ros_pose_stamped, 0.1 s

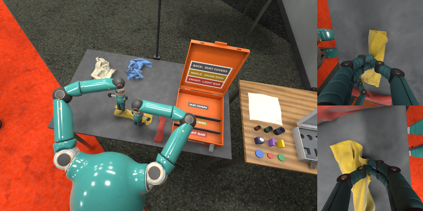R 421 -64 59, -5 -1 -100, -97 24 5, 0, tips 0 -6 145, 12 3 146, -12 4 146. L 482 64 112, -20 -1 -98, 98 -1 -20, 0, tips 0 7 145, 12 0 145, -12 -3 147. Base. Camera 21 -215 1124, 46 3 -89, 16 -99 5
right_pose: {position: {x: 0.4210, y: -0.0638, z: 0.0585}, orientation: {x: 0.616, y: -0.787, z: -0.014, w: 0.023}}
right_gripper: {position: 0.0000}
right_thumb: {thumb_x: 0.0000, thumb_y: -0.0060, thumb_z: 0.1452}
right_index: {index_x: 0.0115, index_y: 0.0029, index_z: 0.1463}
right_middle: {middle_x: -0.0115, middle_y: 0.0038, middle_z: 0.1464}
left_pose: {position: {x: 0.4823, y: 0.0640, z: 0.1118}, orientation: {x: -0.707, y: -0.700, z: 0.076, w: 0.067}}
left_gripper: {position: 0.0000}
left_thumb: {thumb_x: 0.0000, thumb_y: 0.0072, thumb_z: 0.1448}
left_index: {index_x: 0.0115, index_y: 0.0005, index_z: 0.1445}
left_middle: {middle_x: -0.0115, middle_y: -0.0034, middle_z: 0.1469}
base: {forward: 0.0000, left: 0.0000, turn_left: 0.000}

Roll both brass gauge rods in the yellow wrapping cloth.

right_pose: {position: {x: 0.4230, y: -0.0754, z: 0.0671}, orientation: {x: 0.640, y: -0.768, z: -0.023, w: 0.029}}
right_thumb: {thumb_x: 0.0000, thumb_y: 0.0191, thumb_z: 0.1295}
right_index: {index_x: 0.0115, index_y: -0.0169, index_z: 0.1352}
right_middle: {middle_x: -0.0115, middle_y: -0.0159, middle_z: 0.1356}
left_pose: {position: {x: 0.4823, y: 0.0641, z: 0.1118}, orientation: {x: -0.707, y: -0.700, z: 0.076, w: 0.067}}
left_thumb: {thumb_x: 0.0000, thumb_y: -0.0177, thumb_z: 0.1299}
left_index: {index_x: 0.0115, index_y: 0.0159, index_z: 0.1360}
left_middle: {middle_x: -0.0115, middle_y: 0.0177, middle_z: 0.1352}
base: {forward: 0.0002, left: 0.0000, turn_left: 0.000}
